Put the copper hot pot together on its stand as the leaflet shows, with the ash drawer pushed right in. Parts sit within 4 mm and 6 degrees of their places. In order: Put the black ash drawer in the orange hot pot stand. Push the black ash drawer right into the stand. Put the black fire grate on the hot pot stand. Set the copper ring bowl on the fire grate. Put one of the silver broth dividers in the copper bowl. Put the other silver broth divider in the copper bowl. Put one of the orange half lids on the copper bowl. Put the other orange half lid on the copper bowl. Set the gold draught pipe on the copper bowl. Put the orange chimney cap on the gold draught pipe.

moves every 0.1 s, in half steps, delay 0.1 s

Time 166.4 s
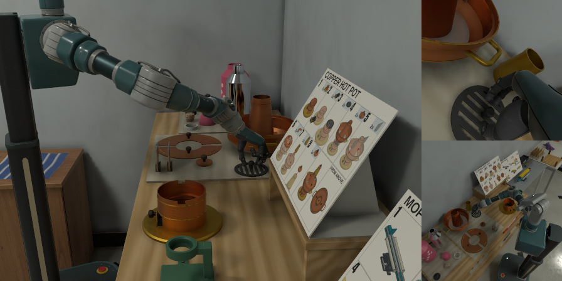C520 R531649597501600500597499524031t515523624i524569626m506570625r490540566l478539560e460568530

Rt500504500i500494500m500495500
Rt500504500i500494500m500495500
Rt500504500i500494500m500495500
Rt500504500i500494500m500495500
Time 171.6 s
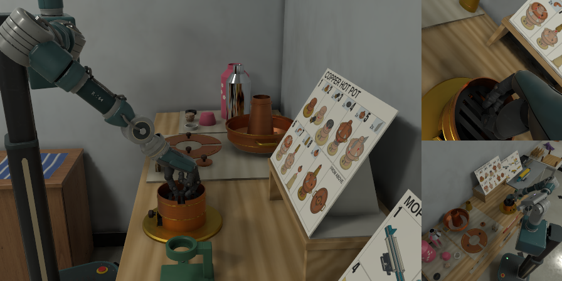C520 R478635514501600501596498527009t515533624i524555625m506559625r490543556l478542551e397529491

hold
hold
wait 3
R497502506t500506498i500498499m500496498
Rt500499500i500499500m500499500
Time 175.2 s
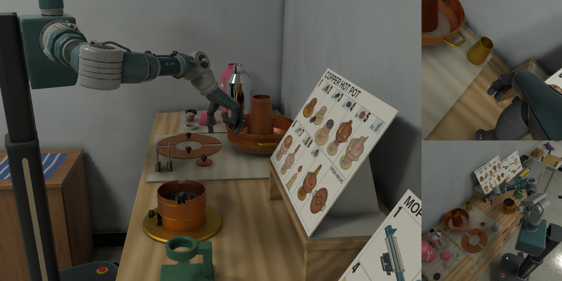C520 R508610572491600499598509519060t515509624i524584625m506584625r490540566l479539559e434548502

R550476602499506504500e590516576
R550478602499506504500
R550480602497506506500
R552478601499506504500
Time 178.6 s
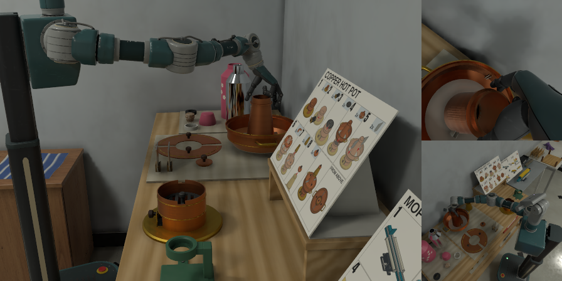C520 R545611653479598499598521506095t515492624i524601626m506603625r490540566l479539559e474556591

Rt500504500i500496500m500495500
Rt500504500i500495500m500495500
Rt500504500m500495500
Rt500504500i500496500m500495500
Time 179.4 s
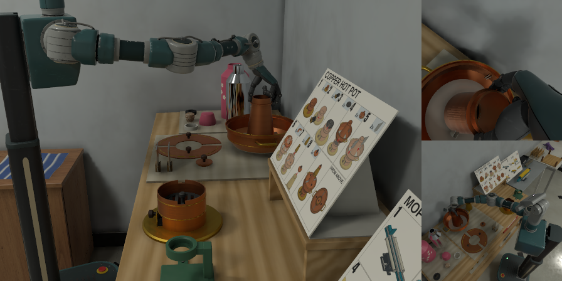C520 R545611653479598499598521506072t515503624i524589625m507589625r490540566l479539559e474556591

Rt501517500i499494500m500493499r500500498l500500499
Rt501529497i499488500m499488498r500500497l500500497
Rt502532497i499486500m500485498r500500497
Rt501532495i499484499m500483497r500500497l501501498
Ri499484499r500500497l501501498
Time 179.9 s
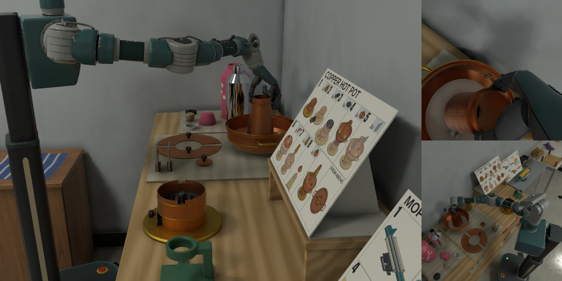C520 R545611653479598499598521506067t516506625i524588625m506588625r490540562l479540556e474556590

R497496500l501501498
R497494500r500500497l500500498
R496488499
R494482495m500484498r500501497l500500498
R490472488
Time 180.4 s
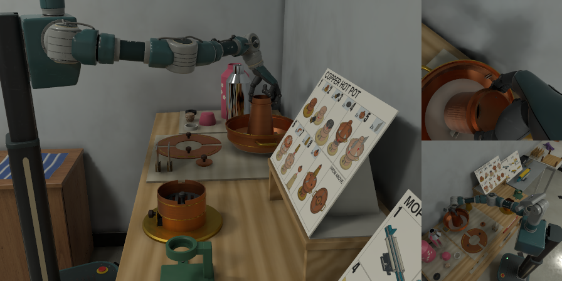C520 R545611653479598498597521506066t516506624i524588625m506588625r490540559l479540553e474556590

R482460481e506482467
R475446471t501531496m500482497r500501499l500501499
R468428458
R460432442
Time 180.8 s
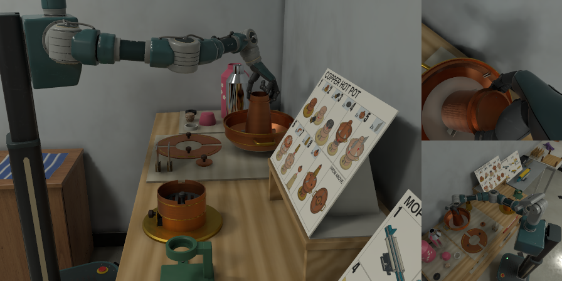C520 R542605648479598498598521506067t515507624i525588625m506589625r490541557l478541552e475554582

R453442430t502531495m500483497r499501499
R447452419500502500500
R445454412e484492399
R442458406500500500500e477486395
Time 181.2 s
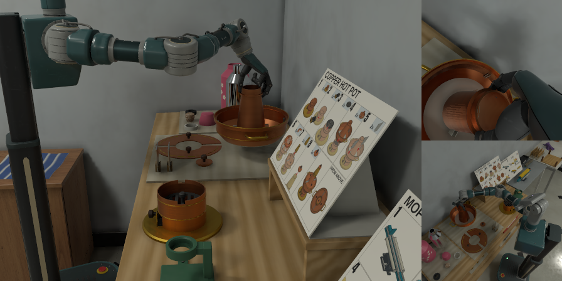C520 R532596633480598499598520506067t515507624i525588625m506589625r490542556l478542551e475552563

R442462404e470488397
R441466401e461494397
R444468401e456494403
R446470399e449490405
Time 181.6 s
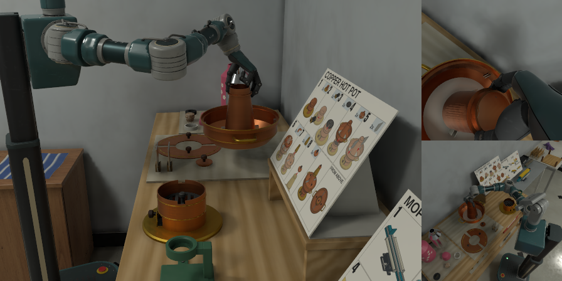C520 R521591612480598499598520506066t515507624i525588625m506589625r489542556l478542551e469550540

R447472398e440488405
R448470396e433490410
R450472395e428486416
R453472395e420482416
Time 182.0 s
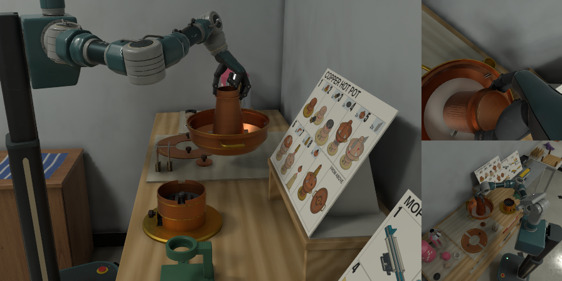C520 R510587591480598499598520506067t515507624i525588625m506589625r489542556l478542551e456548520

R453474395
R453472395
R451474396
R450474395
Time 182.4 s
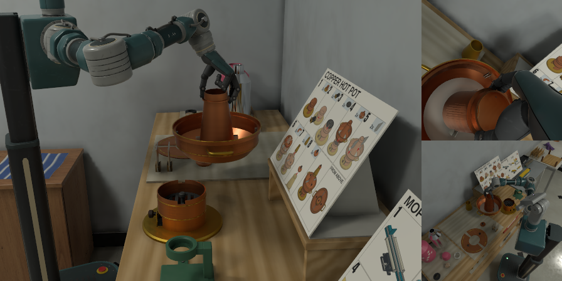C520 R500584568479598499598521506066t515507624i525588625m506589625r489542556l478542551e438545504

R450476395
R450476395
R451478396
R451480399
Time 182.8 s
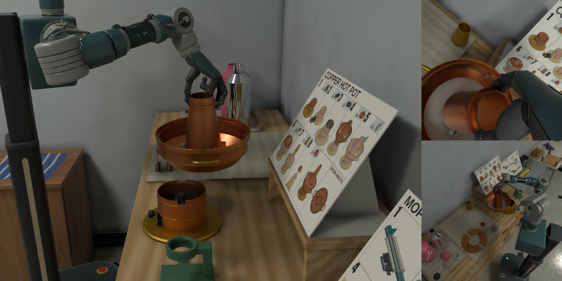C520 R490582546479598499598521506066t515507624i525588625m506589625r489542556l478542551e415542493

R453484403e406500485
R456488411
R461490421
R467494435
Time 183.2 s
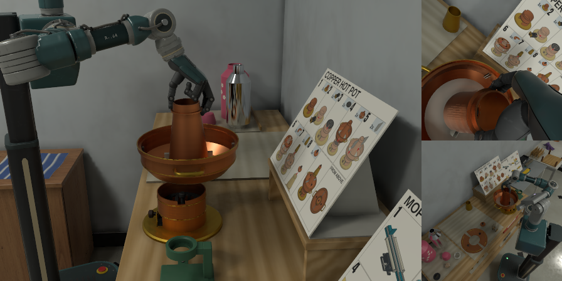C520 R481581526479598499598521506067t515507624i525588625m506589625r489542556l478542551e395541490

R474498452
R481498467
R488498478
R491496489
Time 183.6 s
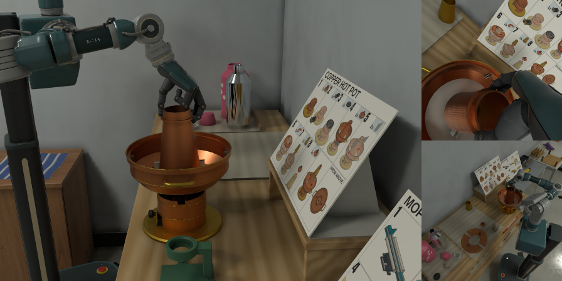C520 R477582516479598499598521506067t515507624i525588625m506589625r489542556l478542551e385540490

hold
hold
hold
hold
hold
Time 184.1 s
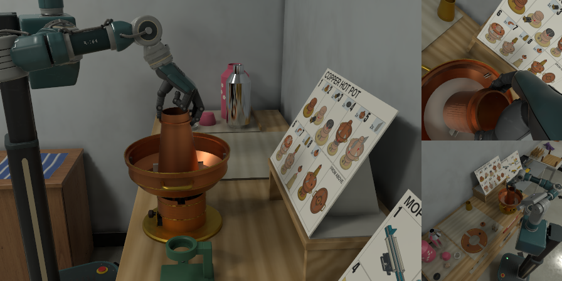C520 R476583515479598499598521506067t515507624i525588625m506589625r489542556l478542551e383541490

R499488504
hold
hold
hold
R499490501
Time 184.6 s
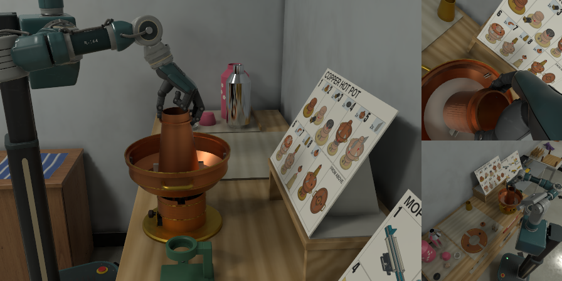C520 R476583515479598499598521506067t515507624i525588625m506589625r489542556l478542551e384540490

R500494497
R503496494
R503498494
R501498496
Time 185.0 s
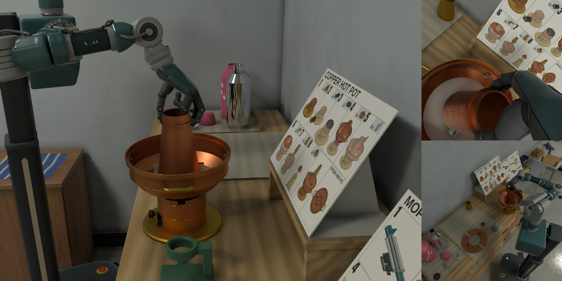C520 R477584514479598499598521506066t515507624i525588625m506589625r489542556l478542551e384540490

R500498497
R500498497
R500500500
R500500503
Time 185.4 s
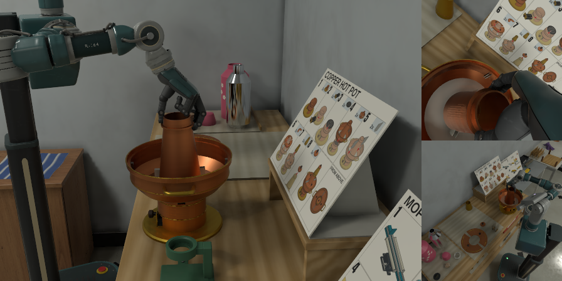C520 R477586513479598499598521506067t515507624i525588625m506589625r489542556l478542551e384540490

R500500506499500499500
R502498507497500500500
R503498508
R506496508497500500500
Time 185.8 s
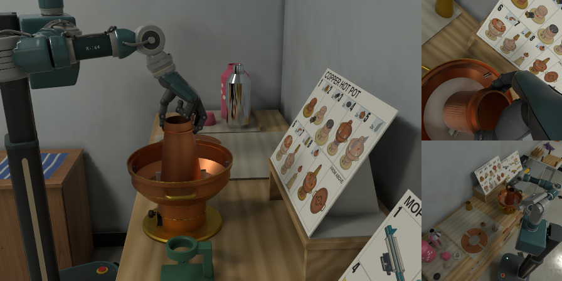C520 R478588513479598498598521506066t515507624i525588625m506589625r489542556l478542551e384540490

R505498507497500500500
R503498506
R500500503
R499498501
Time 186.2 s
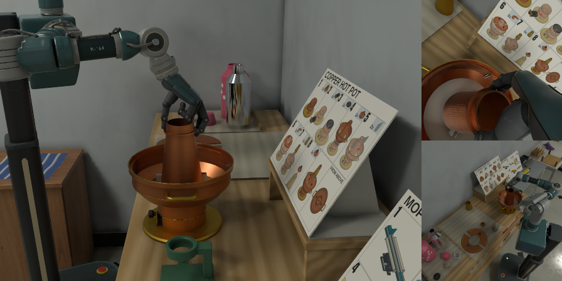C520 R479590514478597496597522505067t515507624i525588625m506589625r489542556l478542551e386540490

R499498501
hold
R501498501
R501490501
hold
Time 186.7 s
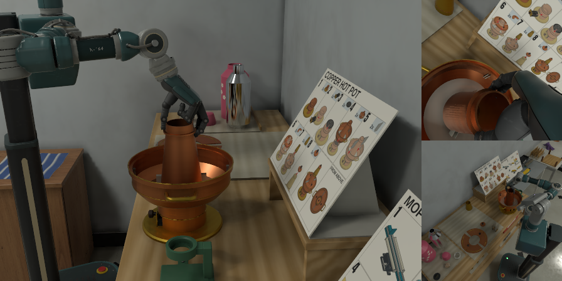C520 R479591514479598496597522505066t515506624i525587625m506588625r489542556l478542551e386540490

hold
hold
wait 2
R500488503
hold
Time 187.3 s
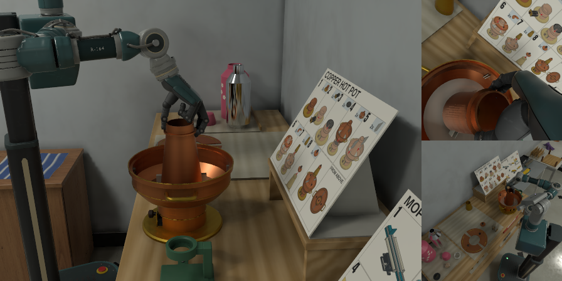C520 R479590514478598496597522505066t515506624i525587625m506588625r489542556l478542551e386540490

hold
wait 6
R497498503500500500500t500520499i499491500m500490499
Rt500503500i500498500m500498500
Rt500499500i500501500m500501500
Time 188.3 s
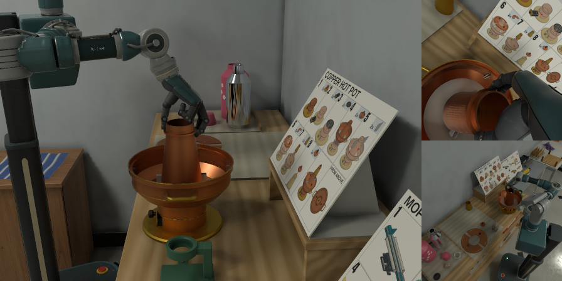C520 R479591514478597496597522505067t515505624i525587625m506588625r489542556l478542551e387540490

Rt500499500i500502500m500502500
Rt500499500i500502500m500502500
Rt500499500i500502500m500502500
Rt500494500i499507500m500507500r500499502l500499502
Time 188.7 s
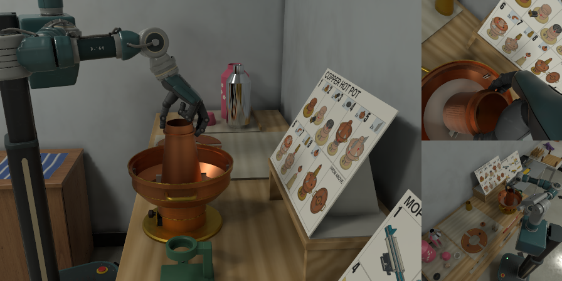C520 R479590514478598496597522505073t516502624i525590625m506591626r489542556l478542551e387540490

Rt499488499i499511500m500512499r500499504l501497503
Rm500510500l501498505
Rt500496500m500504500r500499506
hold
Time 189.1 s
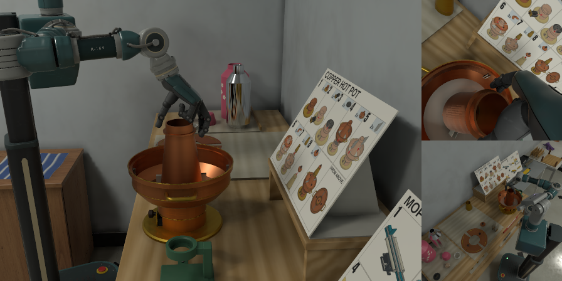C520 R479590514478597497597522505096t515491623i524601625m506602625r490541560l479539555e387540490

Rr500500504l500500502
R499492501r500500502
R499472501499500499500r500500502l500500502
R497456503
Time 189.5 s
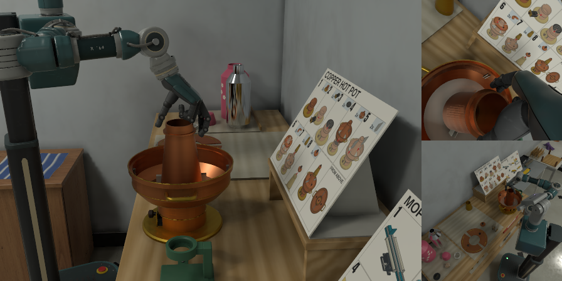C520 R479589514478597496597522505095t515492624i524601625m506601625r490540565l478539558e387540490

R498452509l501500501
R502462521
R508482545501502499500
R509502570504504496500
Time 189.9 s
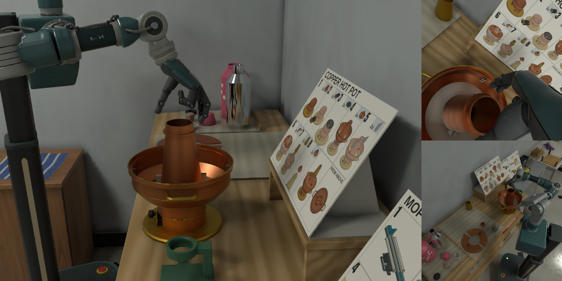C520 R479581517479598496598521505095t515492624i524601625m506601625r490540566l479539559e388539490

R513520590507506493500e528508499
R516534598509510490500e531508499
R519544601511510488500e540504501
R519548598511510488500e544502502
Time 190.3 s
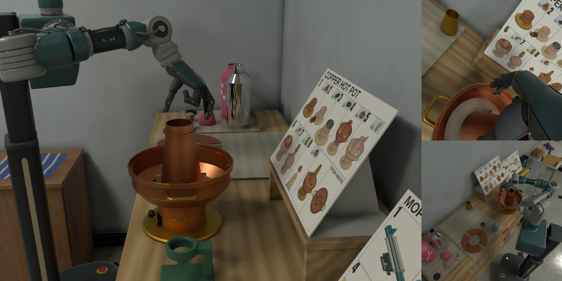C520 R482586535485599502599515501095t515492624i524601625m506601625r490540566l479539559e394540490

R519548593511510488500e554508506
R517544583508508491500
R514532564
R508524545
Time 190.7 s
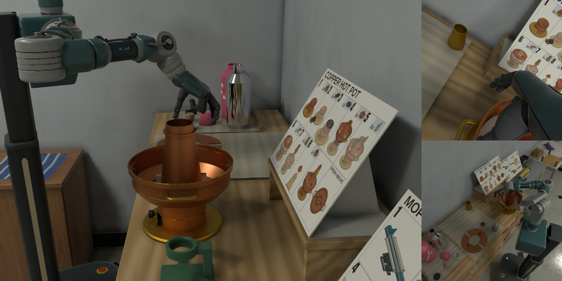C520 R486595554491599509599509496095t515492624i524601625m506601625r490540566l479539559e405541491

R502510521
hold
R497498500
hold
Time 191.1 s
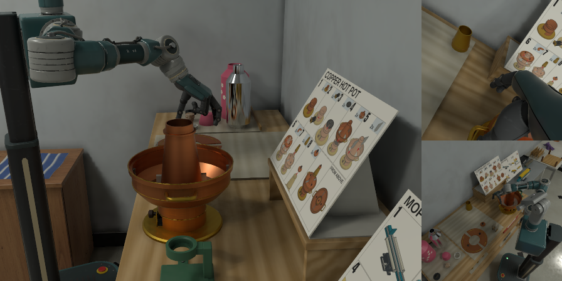C520 R487598557491599510599509496095t515492624i524601625m506601625r490540566l479539559e411541492

B498500501
B489499507
B475497516
B461495525
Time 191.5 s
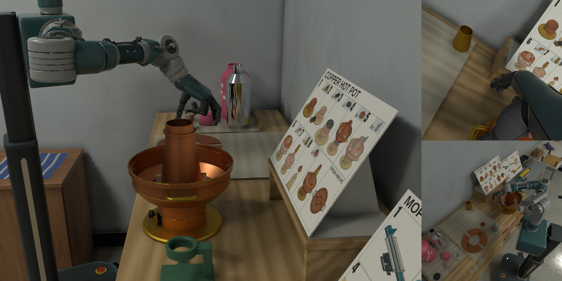C520 R486598558491599509600509497095t515492624i524601625m506601625r490540566l479539559e410541492

B451494531
B446493534
B446493535
B451494532
